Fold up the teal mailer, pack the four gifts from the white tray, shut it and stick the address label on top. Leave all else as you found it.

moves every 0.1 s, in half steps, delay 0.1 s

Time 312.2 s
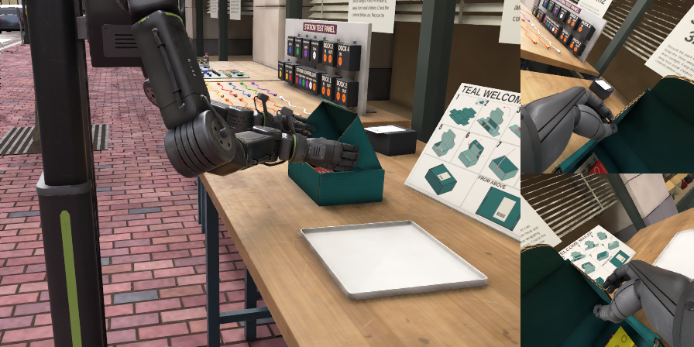C517 R551577553565521573574500433030t512518604i517561605m503560605r489561602l477562592e476556471 L536577610593521471470501405001t513469604i517455605m502455606r489458602l477457591e430556643

R453506484
R441508476
R444502464
R455492450
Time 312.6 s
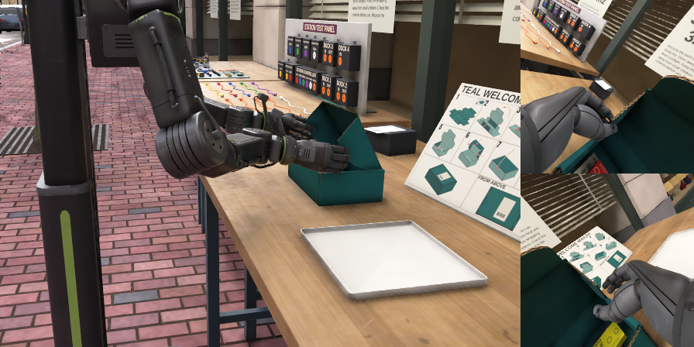C517 R544578551565522573574500433030t512518604i517561605m503560605r489561602l477562592e473556468 L536577610593521471470501405001t513468604i517455605m502455606r489458602l477457591e430556643

R470480430499496498500 Lt502485495i500506498
R483470420498492496500t500497500i500503500m500503500r500503500l500503500
R494464428495482494500t500493500i500507500m500507500r500507500l500507500
R501460445491470491500
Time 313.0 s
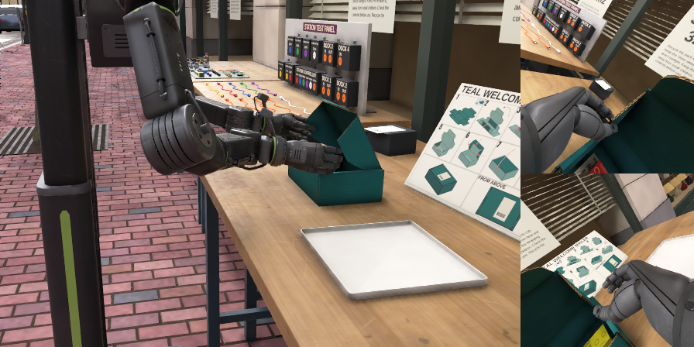C517 R539575541564521574576499435033t512517604i517562605m503562605r489563602l477564592e469551459 L536577610593521471470501405001t513469605i518454605m502455606r489458602l477457591e430556643

R505458467489460490500
R509456481486456489500
R510458489483454488500
R511458491483454488500
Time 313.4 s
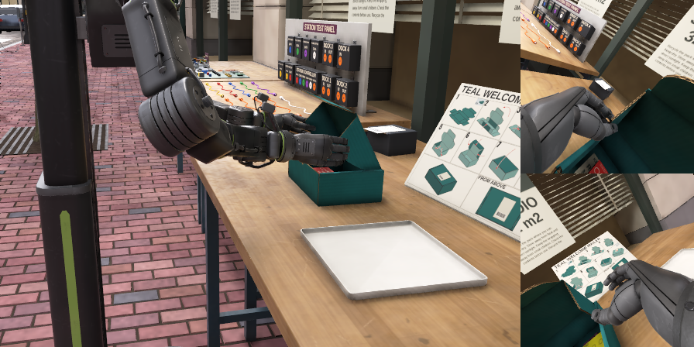C517 R540569535549523584587492451043t512511604i517568605m503567605r489568602l477569592e472540447 L536577610593521471470501405001t513469605i518455605m502455606r489458602l477457591e430556643

R509458491483452488500
R509458491483452488500
R510458493485452487500
R510458493485454487500e520440476
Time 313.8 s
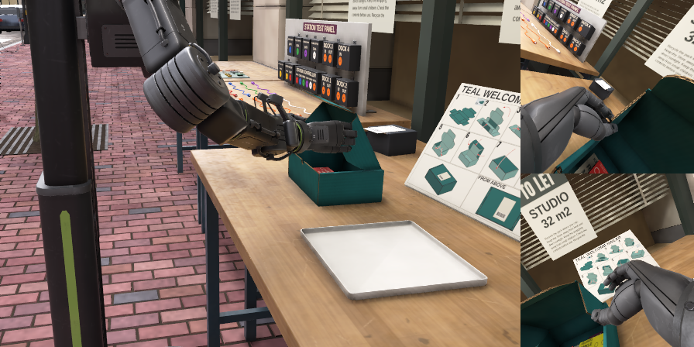C517 R541563534528528592595482476044t512511604i517568605m503567605r489568602l477569592e475529440 L536577610593521471470501405001t513469605i518455605m502455606r489458602l477457591e430556643

R510458493485454487500
R511458495483454488500
R513458499480454489500
R513458505475456489500
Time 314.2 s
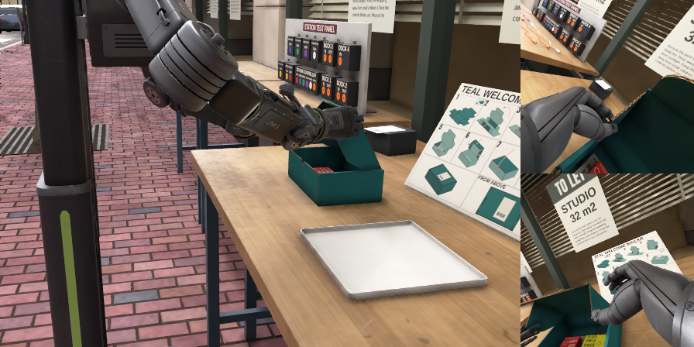C517 R542557534507534594597474502044t512511604i517568605m503567605r489568602l477569592e478520437 L536577610593521471470501405001t513469605i518455605m502455606r489458602l477457591e430555643

R515456518469464490500
R513456534462474489500 Lt500485495
R512460550458488490500
R509466559458500490500
